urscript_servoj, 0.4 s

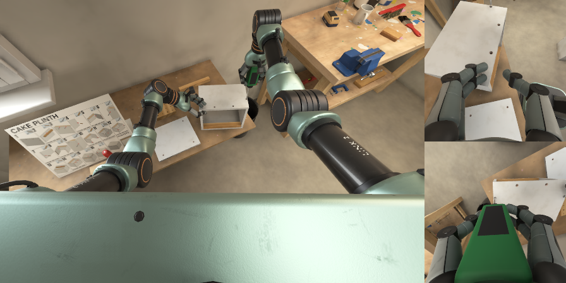R joints 56 -8 40 -5 -97 -89, 661 -160 331, 0 -1 -100, -9 100 -1, 35, tips 0 -27 145, 12 25 146, -12 26 146. L joints 27 -3 59 44 -76 7, 593 49 223, 19 -70 -69, -97 -24 -2, 26, tips 0 22 146, 12 -21 146, -12 -22 147. Torso joints 914. Base. Camera 103 2 895, 43 0 -90, 1 -100 0
servoj([0.9851, -0.1357, 0.7031, -0.0848, -1.6945, -1.5536]) # right
rq_move(185) # right
set_thumb([0.000, -0.027, 0.145]) # right
set_index([0.012, 0.025, 0.146]) # right
set_middle([-0.012, 0.026, 0.146]) # right
servoj([0.4713, -0.0489, 1.0301, 0.7610, -1.3203, 0.1209]) # left
rq_move(202) # left
set_thumb([0.000, 0.022, 0.146]) # left
set_index([0.012, -0.021, 0.146]) # left
set_middle([-0.012, -0.022, 0.147]) # left
set_torso([0.914])
set_base([0.000, 0.000, 0.0000])

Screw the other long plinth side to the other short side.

servoj([1.0027, -0.1284, 0.5961, -0.0657, -1.6217, -1.5378]) # right
rq_move(215) # right
set_thumb([0.000, 0.016, 0.120]) # right
set_index([0.012, -0.010, 0.130]) # right
set_middle([-0.012, -0.009, 0.132]) # right
servoj([0.4970, -0.0487, 0.9636, 0.7614, -1.3078, 0.1121]) # left
rq_move(194) # left
set_index([0.012, -0.021, 0.147]) # left
set_middle([-0.012, -0.029, 0.149]) # left
set_torso([0.913])
set_base([0.000, 0.000, -0.0001])
